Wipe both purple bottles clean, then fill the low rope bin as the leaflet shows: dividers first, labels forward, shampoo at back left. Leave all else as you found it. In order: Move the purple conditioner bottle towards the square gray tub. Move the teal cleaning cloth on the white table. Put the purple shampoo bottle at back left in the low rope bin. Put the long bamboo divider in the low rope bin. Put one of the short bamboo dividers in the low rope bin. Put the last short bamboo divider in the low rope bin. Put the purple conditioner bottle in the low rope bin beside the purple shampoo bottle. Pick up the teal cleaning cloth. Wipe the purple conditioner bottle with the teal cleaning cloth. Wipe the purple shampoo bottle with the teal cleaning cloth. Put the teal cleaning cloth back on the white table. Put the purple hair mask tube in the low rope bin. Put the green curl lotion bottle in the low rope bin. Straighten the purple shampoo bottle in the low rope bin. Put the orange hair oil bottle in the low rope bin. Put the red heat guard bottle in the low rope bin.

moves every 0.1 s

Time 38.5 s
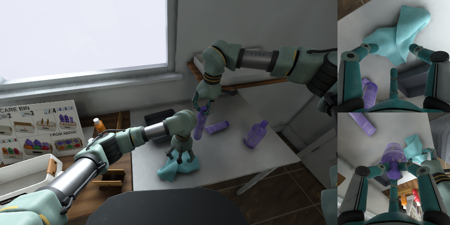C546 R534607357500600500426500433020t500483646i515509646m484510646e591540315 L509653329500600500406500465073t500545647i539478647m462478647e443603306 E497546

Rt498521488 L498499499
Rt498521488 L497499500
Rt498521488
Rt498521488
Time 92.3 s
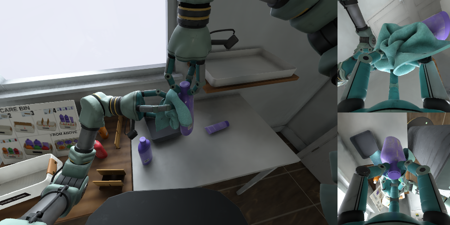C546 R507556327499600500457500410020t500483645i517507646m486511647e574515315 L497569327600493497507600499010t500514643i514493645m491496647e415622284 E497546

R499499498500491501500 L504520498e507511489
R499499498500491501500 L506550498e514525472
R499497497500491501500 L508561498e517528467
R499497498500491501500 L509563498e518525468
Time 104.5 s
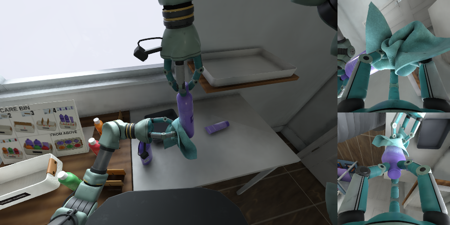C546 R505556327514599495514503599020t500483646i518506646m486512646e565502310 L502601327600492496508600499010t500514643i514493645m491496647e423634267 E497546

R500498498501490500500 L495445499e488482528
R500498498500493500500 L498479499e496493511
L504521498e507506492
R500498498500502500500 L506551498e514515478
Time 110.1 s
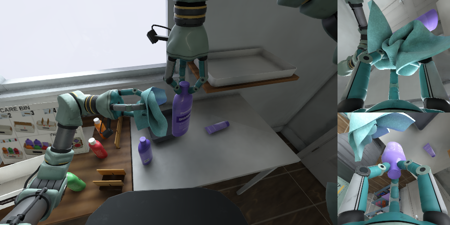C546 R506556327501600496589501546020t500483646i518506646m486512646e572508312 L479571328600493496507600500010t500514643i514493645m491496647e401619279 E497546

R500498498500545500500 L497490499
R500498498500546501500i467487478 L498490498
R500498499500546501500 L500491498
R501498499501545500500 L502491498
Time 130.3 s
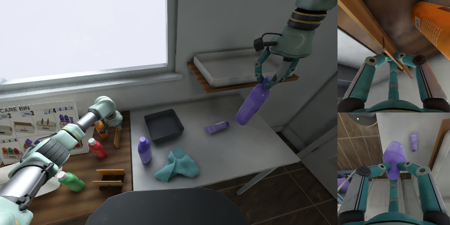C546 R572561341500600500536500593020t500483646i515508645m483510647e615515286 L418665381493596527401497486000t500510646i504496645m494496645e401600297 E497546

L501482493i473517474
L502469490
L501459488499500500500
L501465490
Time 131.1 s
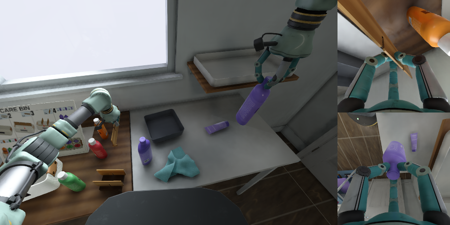C546 R572561341500600500536500593020t500483646i515508645m483510647e615515286 L419652377493596526401497486000t500509646i504496645m494495645e395596296 E497546

L500498498 E513501
E539501
Rt499522488i470485478m536481471 E573500
E604500
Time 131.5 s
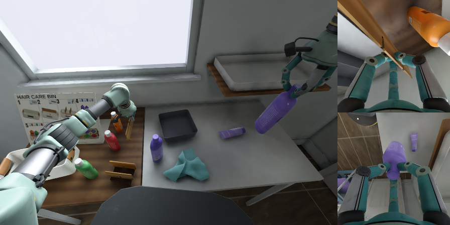C546 R591561325500600500553500585020t500483646i515508645m483510647e624515263 L448652389498596527400497505000t500509646i504496645m494495645e409596313 E508546

E625500
Li474518474 E632500
Lm526516476 E624500
Li475518474m525516476 E601500
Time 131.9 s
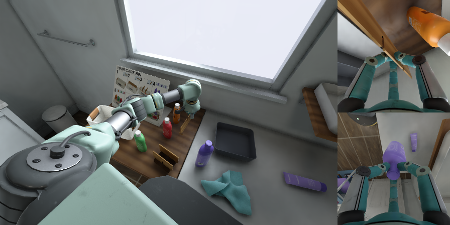C546 R627561261500600500589500545020t500483646i515508645m483510647e623515191 L538652390513596524417497556000t500509646i504496645m494495644e466596346 E539546

E567500
Li476517475m524516477
Li477517475m523516477
Lm522516477
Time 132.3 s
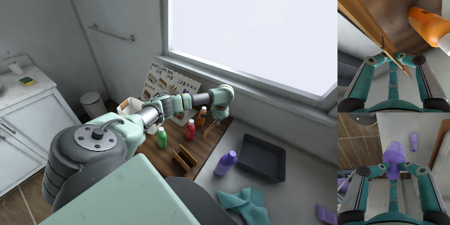C546 R631561238500600500596500529020t500483646i515508645m483510647e614515170 L565652381517596522428497569000t500509646i504495644m494495644e486596349 E549546

Li478518476
Li479518476m521517478
hold
Li478518477
L499482500500497500500i477518477m522517479
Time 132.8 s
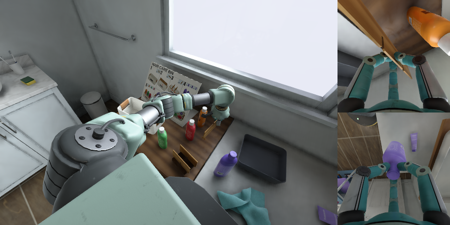C546 R631561238500600500596500529020t500483646i515508645m483510647e614515170 L565652380517596521428497569000t500509646i504495644m494495643e486596349 E549546

L499460500499493500500m523517479
L499441500498489500500i476518477m524517479
L498436499498488500500
L495437499498488500500i475518477m525517479
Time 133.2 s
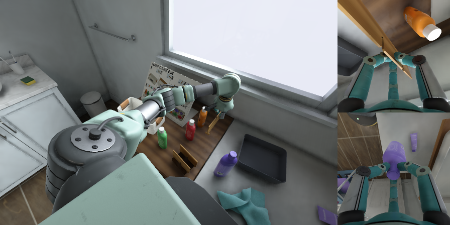C546 R631561238500600500596500529020t500483646i515508645m483510647e614515170 L565636380515597522421498561000t500509645i504495644m494495643e488588353 E549546

L492441498498487500500
L486447498497486501500
L481453497497485501500i474518476m525517478
L474460496498484501500
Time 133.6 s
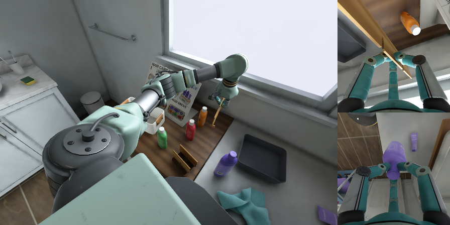C546 R631561238500600500596500529020t500483646i515508645m483510647e614515170 L561617380511597521412500547000t500509645i504495644m494495644e487577357 E549546

L467466495498482501500i473518476m526517478
L460473494498481501500
L454480493498480501500e468479510
L448487492498478501500e463484508
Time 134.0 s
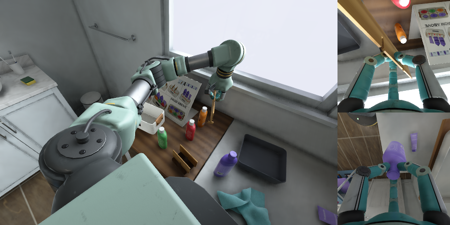C546 R631561238500600500596500529020t500483646i515508645m483510647e614515170 L548606378505598521403500526000t500509646i504495645m494495644e477567361 E549546

L442493491498477501500
L438496491498476501500
L436499491498476501500
L436500493498476502500
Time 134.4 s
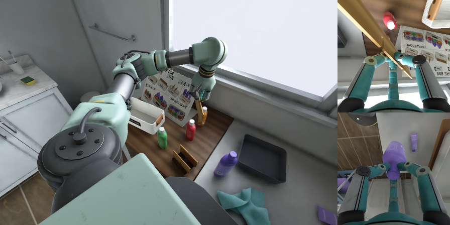C546 R631561238500600500596500529020t500483646i515508645m483510647e614515170 L527605375499598520400499497000t500509646i504495645m494495644e459562363 E549546

L437500496498476502500
L437499501499476502500
L438499505500476501500
L438499509501476502500
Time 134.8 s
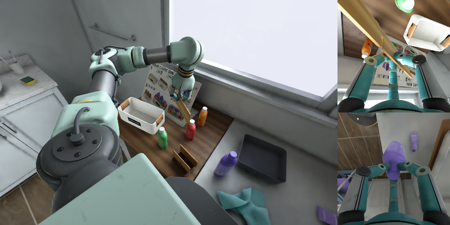C546 R631561238500600500596500529020t500483646i515508645m483510647e615515170 L505605375492598518405498468000t500509646i504495645m494495644e440557361 E549546

L438499512501476502500
L440501516501477502500
L442503519501478502500
R499498499 L446509522502479502500
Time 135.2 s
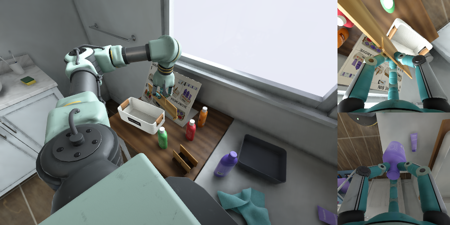C546 R631561238500600500596500529020t500483646i515508645m483510647e615515170 L483606380485598515419496442000t500509646i504495645m494495644e424555355 E549546

L450514523502480502500
L454521525502482502500
L458527527502484502500
L462533528502486502500
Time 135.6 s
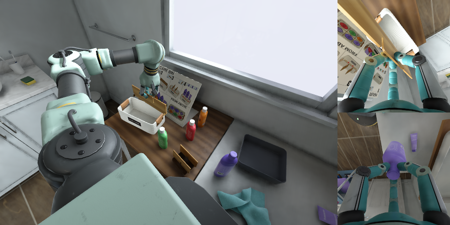C546 R631561238500600500596500529020t500483646i515508645m483510647e615515170 L466613390479597513435496424000t500509646i504495645m494495644e415555350 E549546

L466538529503487501500
L468542530503488501500
Rt499521489m536480470 L469543530503488501500
L477533523502491501500
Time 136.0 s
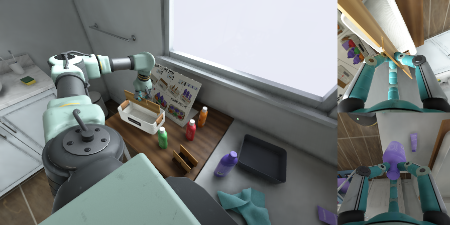C546 R631561238500600500596500529020t500483646i515508645m483509647e615515170 L454628401475596511448497415000t500509646i504495645m494495644e415557350 E549546

hold
L497504502
hold
hold
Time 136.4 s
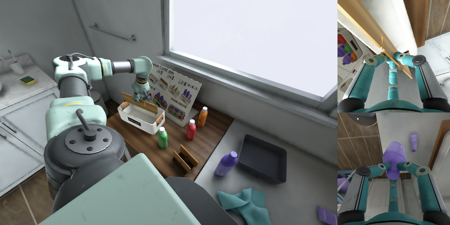C546 R631561238500600500596500529020t500482647i515508645m483509647e615515170 L451633404474596511451497413000t500509646i504495645m494495644e416559350 E549546

Rt499522488m536481470
L500498499501500500500
hold
L499502500
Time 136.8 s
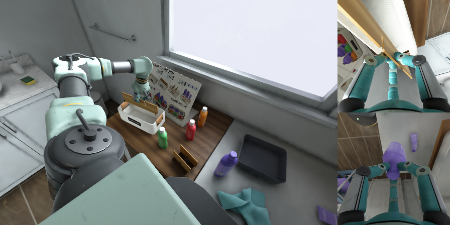C546 R631561238500600500596500529020t500482647i515508645m483509646e615515170 L451633404474596512451498413000t500509646i504495645m494495644e416559350 E549546

L499511501
L498523502501501500500
L499534501
L499541500
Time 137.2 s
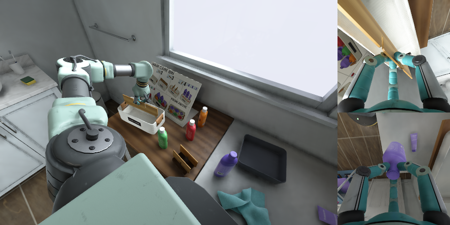C546 R631561238500600500596500529020t500482647i515508645m483509646e615515170 L451640405474596513451498413000t500509646i504495645m494495644e417561351 E549546

L500544499
L499543499
L500539498
L499533498
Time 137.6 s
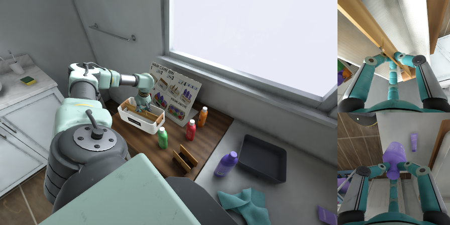C546 R631561238500600500596500529020t500482647i515508645m483509646e615515170 L451656405474596513451498413000t500509646i504495645m494495644e422567353 E549546

L499525498
L500516499
L500507499
hold
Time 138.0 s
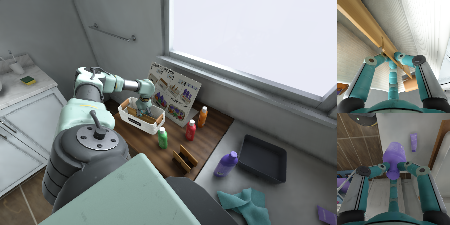C546 R631561238500600500596500529020t500482647i515508645m483509646e615515170 L451664405474596513451498413000t500509646i504495645m494495644e424571353 E549546

L499499498
hold
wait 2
L500498499
Rt499522488i470486479 L501498498
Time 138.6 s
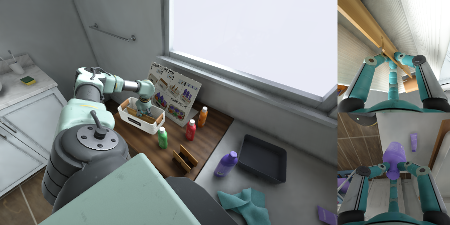C546 R631561238500600500596500529020t500482647i515508645m483509646e615515170 L451664405474596513451499413000t500509646i504495645m494495644e424571353 E549546

hold
hold
hold
Lt500479487i477516480m523515482
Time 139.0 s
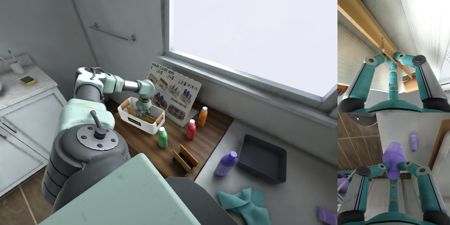C546 R631561238500600500596500529020t500482647i515508645m483509646e615515170 L451664405474596513451499413000t500509646i504495645m494495644e424571353 E549546

Lt500491495i489507493m510507493
Lt500501500i501500500m499500500
Lt500502500i501499500m499499500
Lt500502500i502499500m498499500
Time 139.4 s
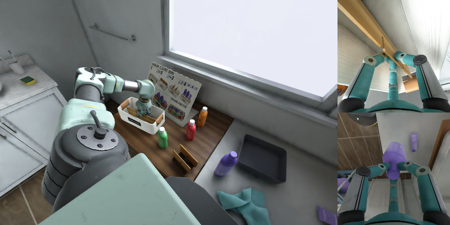C546 R631561238500600500596500529020t500482647i515508645m483509646e615515170 L451664405474596513451499413004t500511646i506494645m492494645e424571353 E549546

Lt500503499i503498499m497499499
Lt500507499i508496500m494497500
Lt500507500i509497501m493497501
Lt500505501i508498502m494498502
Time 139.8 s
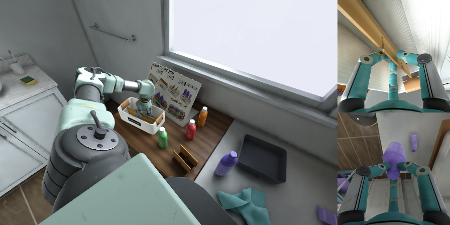C546 R631561238500600500596500529020t500482647i515508645m483509646e615515170 L451664405474596513451499413017t500518646i512491645m487491645e424571353 E549546

Lm496499502
hold
hold
L500497499i501500500
L503485497
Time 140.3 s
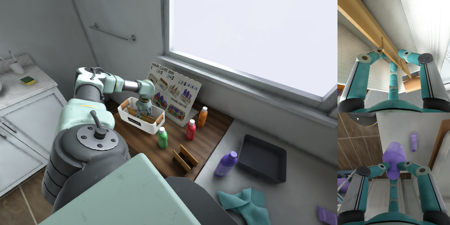C546 R631561238500600500596500529020t500482647i515508645m483509646e615515170 L451664405474596513451499413023t500520646i516490647m483490647e424571353 E549546

L507470495m499500500
L511458493
L512453492
L516454485499501499500
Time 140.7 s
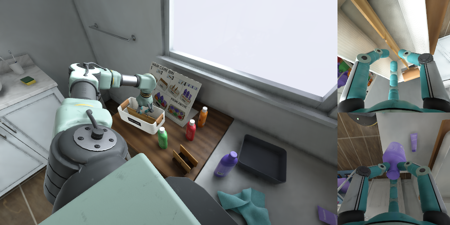C546 R631561238500600500596500529020t500482647i515508645m483509646e615515170 L454652403475596513450499413024t500520647i517490647m483490647e421566353 E549546

L520455476498502499500
L525458467497503498500
L527460461497504498500
L529465457497505497500
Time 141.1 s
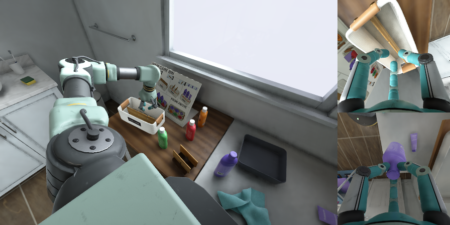C546 R631561238500600500596500529020t500482647i515508645m483509646e615515170 L463637393477597512447498415024t500520647i517490647m483490647e418560351 E549546

L531471455496506496500
L533479453496507496500
Rt499522488i469487478m535480471 L535487451495508495500
L535494449495509495500
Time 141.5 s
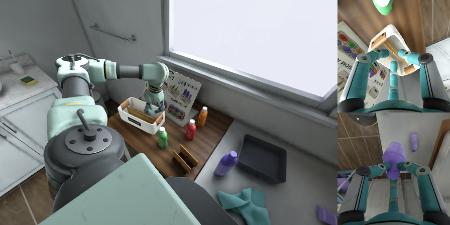C546 R631561238500600500596500529020t500482647i515508645m483509646e615515170 L475629377483598509440497420024t500520647i517490647m483490647e418559352 E549546

L536497448495509494500
L535501449495508494500
L535506450495508494500e525507511
L533512452496508495500e527512511
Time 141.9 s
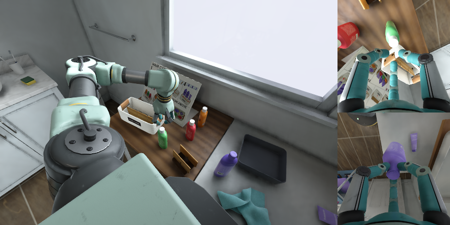C546 R631561238500600500596500529020t500482647i515508645m483509646e615515170 L488630359491599505432497427024t500520647i517490647m483490647e424562355 E549546

L532517453496507495500e530514511
L530523454496507496500e532520510
L530528456497506496500e535526508
L528534458497506496500
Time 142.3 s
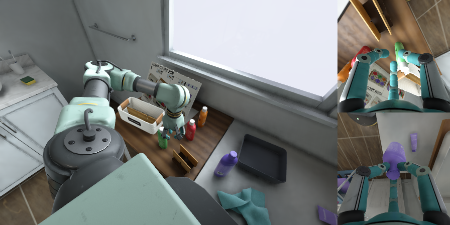C546 R631560238500600500596500529020t500482647i515508645m483509646e615515170 L500637342496600502425498433024t500520647i517490647m483490647e435568358 E549546

L527537461498505496500
L519528471498503497500
L509515484
hold
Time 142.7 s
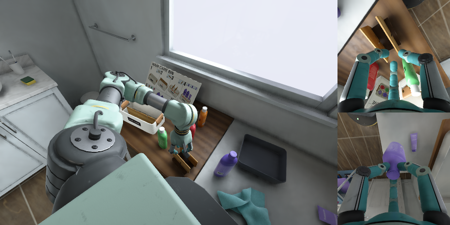C546 R631561238500600500596500529020t500482647i515508645m483509646e614515170 L508648332499600499423499437024t500520647i517490647m483490647e444577359 E549546

hold
hold
L499498500
hold
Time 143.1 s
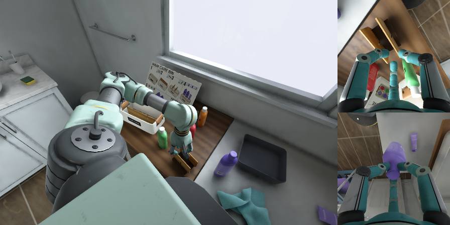C546 R631560238500600500596500529020t500482647i515508645m483509646e615515170 L508648331500600499423499437024t500520647i517490647m483490647e444577359 E549546

L499502500
L498512501501501499500
L497520501
Rt499522488i470485478 L497524501
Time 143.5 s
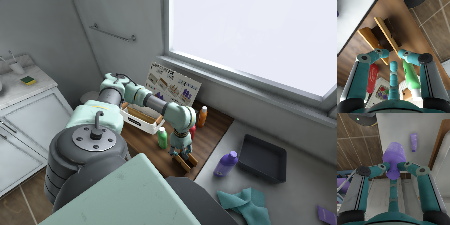C546 R631561238500600500596500529020t500482647i515508645m483509646e614515170 L507652332500600500422500437024t500520647i517490647m483490647e443579358 E549546

L498523501
L499521500
L499517499
L499510499
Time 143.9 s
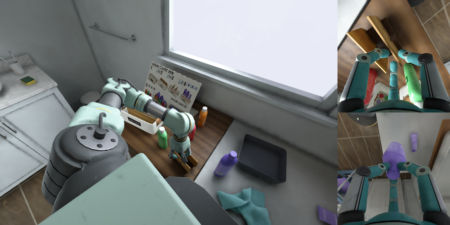C546 R631561238500600500596500529020t500482647i515508645m483509646e615515170 L507660332500600500422500437024t500520647i517490647m483490647e443583356 E549546

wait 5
L499499500
hold
hold
hold
Lt500495500i496502500m504502500
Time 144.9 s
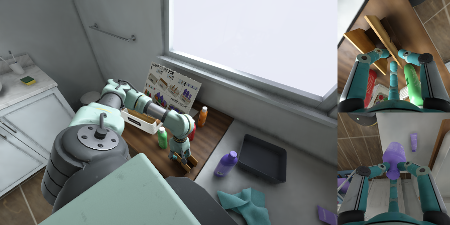C546 R631561238500600500596500529020t500482647i515508645m483509646e615515170 L507661332500600500422500437024t500520647i517490647m483490647e443584356 E549546

hold
Lt500495500i496503500m505502500
Lt500495500i495503500m505502500
Lt500495500m505503500
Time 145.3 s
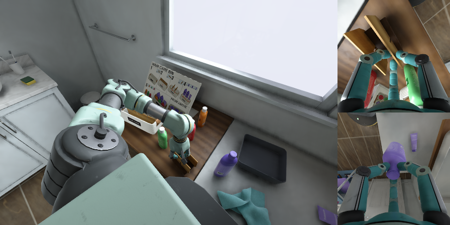C546 R631561238500600500596500529020t500482647i515508645m483509646e615515170 L507661332500600500422500437013t500514647i513493647m488492647e443584356 E549546

Lt500495500i495503500m505503500
Lt500500499i495503500m505503500
Lt500501499i500500499m505504499
Li501500499m506504499
